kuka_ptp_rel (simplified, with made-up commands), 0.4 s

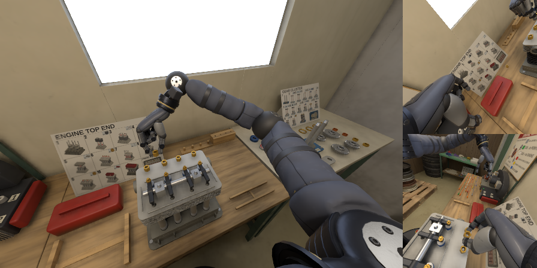R joints 83 28 -65 89 115 -83 -13, 465 -15 312, -37 5 -93, 12 99 0, 5, tips 16 33 125, 16 60 126, 7 45 62, -10 43 56, -22 42 51. L joints 99 83 -74 110 98 -77 4, 470 371 350, -1 0 -100, -91 42 1, 43, tips 15 -7 125, 15 -87 126, 6 -43 74, -10 -40 66, -21 -39 60. Torso joints 682. Base. Head -23 39. Camera 129 -34 625, 72 -31 -63, -39 -92 0

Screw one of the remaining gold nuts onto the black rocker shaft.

R: PTP_REL {A1 0.98, A2 -3.10, A3 1.19, A4 0.88, A5 3.50, A6 -4.71, A7 -2.79}
R: GRIP(0.0)
L: PTP_REL {A1 -0.02, A2 -0.13, A3 -0.03, A4 0.01, A5 -0.09, A6 0.01, A7 0.12}
L: GRIP(42.4)
